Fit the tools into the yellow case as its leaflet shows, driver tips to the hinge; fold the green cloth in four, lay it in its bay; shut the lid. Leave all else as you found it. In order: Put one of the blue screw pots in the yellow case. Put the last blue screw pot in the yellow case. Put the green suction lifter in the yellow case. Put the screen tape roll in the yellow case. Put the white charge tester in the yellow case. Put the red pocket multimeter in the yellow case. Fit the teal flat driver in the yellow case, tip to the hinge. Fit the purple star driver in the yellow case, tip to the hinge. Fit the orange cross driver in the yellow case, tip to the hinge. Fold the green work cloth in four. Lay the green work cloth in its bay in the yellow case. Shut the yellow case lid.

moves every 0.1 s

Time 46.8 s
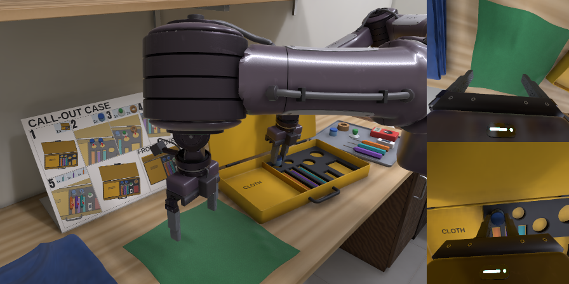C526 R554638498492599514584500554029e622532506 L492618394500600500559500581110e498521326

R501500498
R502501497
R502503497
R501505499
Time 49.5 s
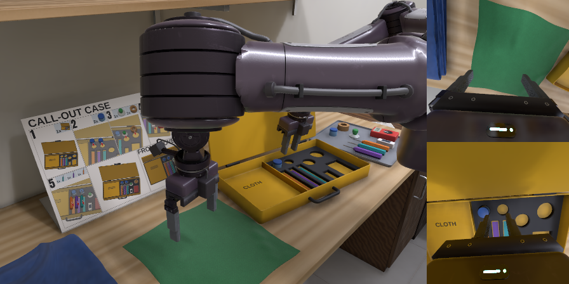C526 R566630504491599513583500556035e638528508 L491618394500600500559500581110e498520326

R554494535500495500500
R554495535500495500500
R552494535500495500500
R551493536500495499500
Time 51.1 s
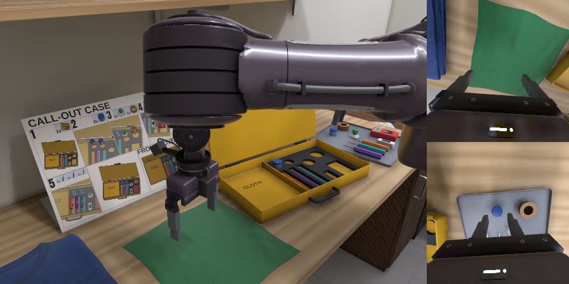C526 R624631565489599511567500574042e669528501 L492618394500600500559500581110e498520326

hold
R500501499
R498511500
R497521501
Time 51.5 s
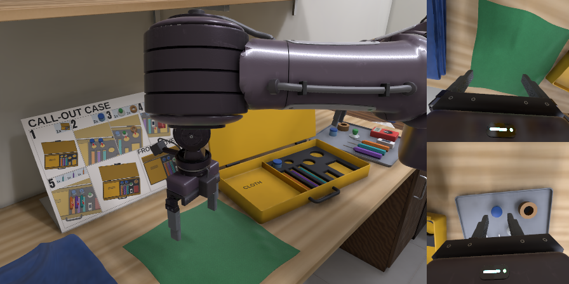C526 R624632565489599511568500574042e667528502 L492618394500600500559500581110e498520326

R498523501
R498520501
R499511499
R500502498
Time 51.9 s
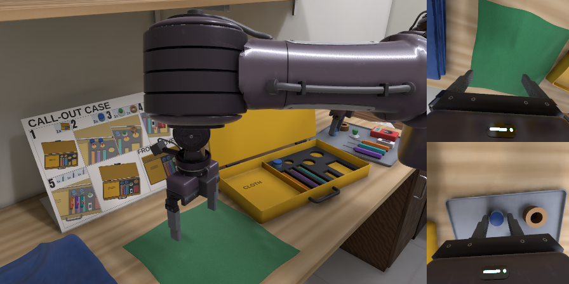C526 R623642566489599511567500574042e662531503 L492618395500600500559500581110e498520326

hold
R500498499500500500483
R500499499
hold
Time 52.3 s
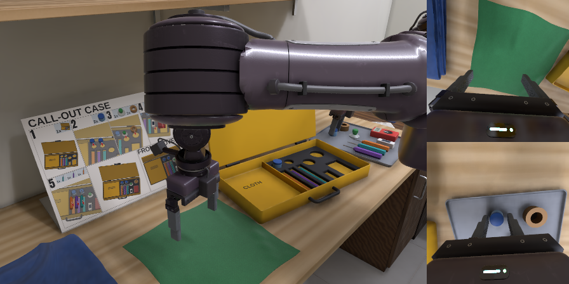C526 R623642566489599511567500574042e662531503 L492618394500600500559500581110e498520326

hold
hold
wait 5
R500498498
hold
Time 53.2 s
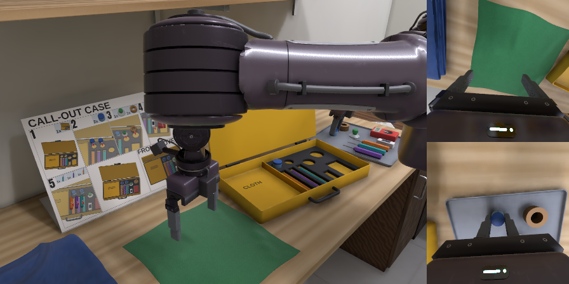C526 R623642566489599511567500574029e662531503 L492618394500600500559500581110e498520326

R500498499
hold
hold
R501483495
R501467490
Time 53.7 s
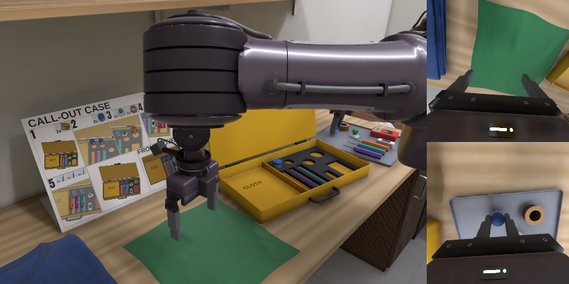C526 R623640565489599511567500574029e664530503 L492618395500600500559500581110e498520326

R495465473500502500500
R487472457500504500500
R480479449500506500500
R475486446499506500500
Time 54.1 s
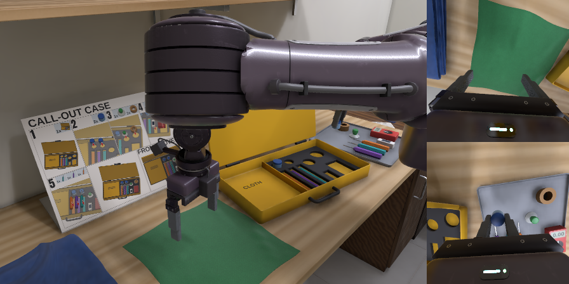C526 R618627549489599512572499570029e677527497 L492618394500600500559500581110e498520326

R470492448499505500500
R465496451499505500500
R459498455500506500500
R455499460500506500500e468497517 Le501500502
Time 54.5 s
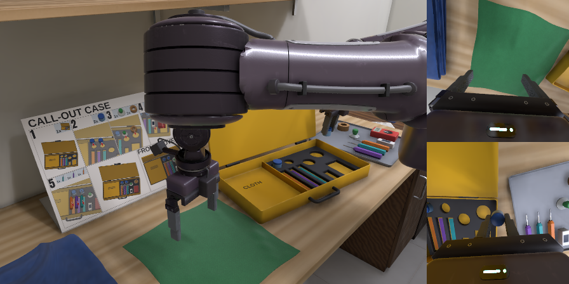C526 R602625528490599513577499563029e674527498 L492618394500600500559500581110e498520327

R451500464499505500500e457496521
R449500469500505501500e450496519
R449505468500504500500
R451508470500504500500
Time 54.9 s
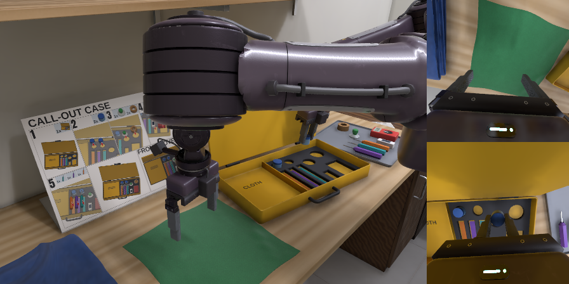C526 R580626513492599513582499557029e653526506 L492618394500600500559500581110e498520326

R459517475500504501500
R469524483500502501500
R483523492
R495518499
